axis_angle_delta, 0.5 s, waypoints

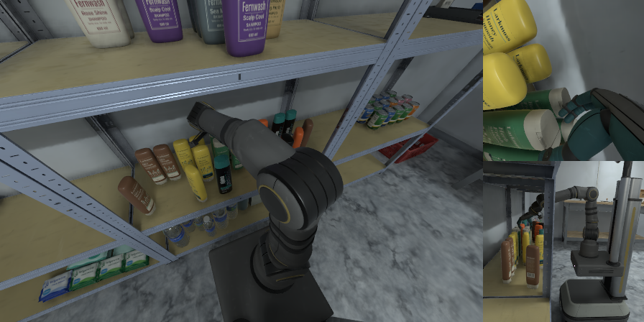R 503 25 221, 2 -42 -91, 100 4 1, 52, tips 13 6 105, 18 70 106, 4 70 106. Base. Camera 12 130 640, 61 -25 -75, -37 -93 0

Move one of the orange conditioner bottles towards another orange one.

position: -1.0 -8.9 0.0; rotation: 0.10 -0.23 -0.97 36.2; gripper: 6.6; thumb: 0.0 -0.7 0.0; index: 0.0 0.9 0.0; middle: 0.0 0.9 -0.1
base: 0.0 0.0 0.0
